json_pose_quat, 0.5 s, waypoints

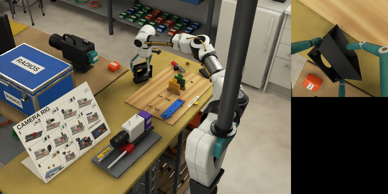R 709 -548 81, 14 -7 -99, -3 100 -8, 71, tips 0 -50 199, 21 12 196, -40 32 199. Base. Camera -286 839 1300, 44 -63 -64, -82 -58 1
{"arm": {"position": [0.709, -0.548, 0.081], "rotation": [0.069, -0.015, 0.997, -0.038], "gripper": 0.071, "thumb": [0.000, -0.050, 0.199], "index": [0.021, 0.012, 0.196], "middle": [-0.040, 0.032, 0.199]}, "base": [0.000, 0.000, 0.000]}

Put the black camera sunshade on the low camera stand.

{"arm": {"position": [0.709, -0.548, 0.102], "rotation": [0.068, -0.016, 0.997, -0.039], "gripper": 0.048, "thumb": [0.000, -0.024, 0.196], "index": [0.015, 0.008, 0.194], "middle": [-0.018, -0.001, 0.193]}, "base": [0.000, 0.001, 0.000]}
